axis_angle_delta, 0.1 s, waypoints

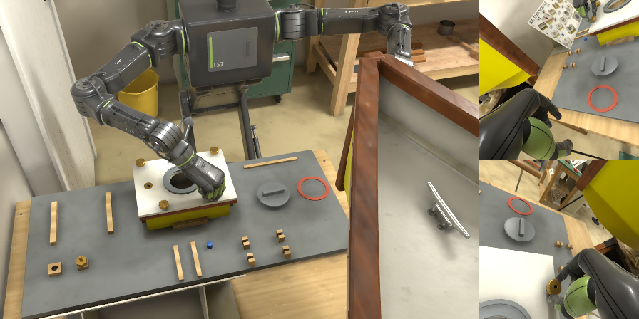R 543 -168 136, 0 0 -100, 52 86 -1, 8, tips 13 30 124, 15 63 126, 6 44 64, -10 41 57, -21 40 53. L 497 296 191, 1 0 -100, -68 73 -1, 22, tips 15 -21 124, 15 -73 125, 7 -43 74, -10 -40 66, -21 -39 60. Base. Camera 1373 -309 1095, -69 18 -70, 25 97 1

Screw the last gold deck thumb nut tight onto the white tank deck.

right position: -0.2 0.0 -0.1; rotation: 0.00 0.00 -1.00 29.2; gripper: 0.0; thumb: 0.5 1.2 -0.3; index: 0.2 -1.4 -0.4; middle: 0.0 0.1 -0.2; ring: 0.0 0.0 0.0; little: 0.0 0.0 0.0
left position: 0.0 0.1 0.0; rotation: 0.20 -0.57 -0.80 0.5; gripper: 2.3; thumb: 0.0 0.1 0.0; index: 0.0 0.0 0.0; middle: 0.0 0.0 0.0; ring: 0.0 0.0 -0.1; little: 0.0 0.0 0.0
base: -0.1 0.0 0.0
